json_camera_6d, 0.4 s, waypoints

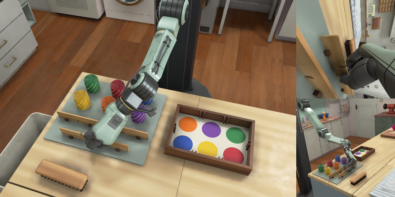R -186 137 891, -66 31 69, -30 73 -61, 0, tips 20 47 148, 31 65 150, 8 66 149, -13 49 76. Camera 801, -3 -65 -76
{"arm": {"position": [-0.186, 0.137, 0.891], "rotation": [0.693, 0.608, 0.387, -0.299, 0.732, -0.612], "gripper": 0.000, "thumb": [0.020, 0.047, 0.148], "index": [0.031, 0.065, 0.150], "middle": [0.008, 0.066, 0.149], "ring": [-0.013, 0.049, 0.076]}}

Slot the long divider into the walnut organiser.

{"arm": {"position": [-0.182, 0.100, 0.848], "rotation": [0.693, 0.608, 0.387, -0.299, 0.731, -0.613], "gripper": 0.000, "thumb": [0.022, 0.071, 0.138], "index": [0.028, 0.052, 0.145], "middle": [0.007, 0.055, 0.144], "ring": [-0.013, 0.049, 0.072]}}
